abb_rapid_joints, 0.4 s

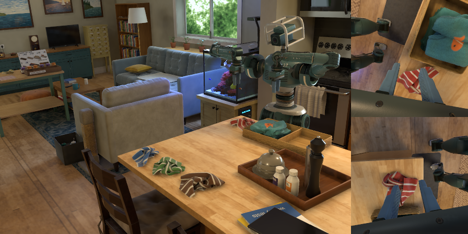R joints 123 42 -98 113 117 -94 -21, 377 -150 251, 1 0 -100, -100 -1 -1, 36. L joints 124 42 -101 113 117 -91 -20, 379 145 247, 1 0 -100, 100 0 1, 36. Torso joints 458. Base. Camera 2302 1188 843, -66 -67 -33, -70 71 -5
T_ROB_R: MoveAbsJ [122.8,42.4,-98.4,113.0,117.1,-93.6,-20.8], vmax, fine, tool0;
T_ROB_R: g_MoveTo 35.5;
T_ROB_L: MoveAbsJ [124.0,41.6,-100.6,113.1,117.3,-91.5,-20.4], vmax, fine, tool0;
T_ROB_L: g_MoveTo 36.4;
Set_torso [457.6];
Set_base [0.0,0.0,0.0];

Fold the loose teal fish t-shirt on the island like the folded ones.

T_ROB_R: MoveAbsJ [122.8,42.3,-98.4,113.0,117.1,-93.6,-20.8], vmax, fine, tool0;
T_ROB_L: MoveAbsJ [123.9,41.7,-100.6,113.1,117.3,-91.5,-20.4], vmax, fine, tool0;
Set_base [15.1,67.3,-2.3];
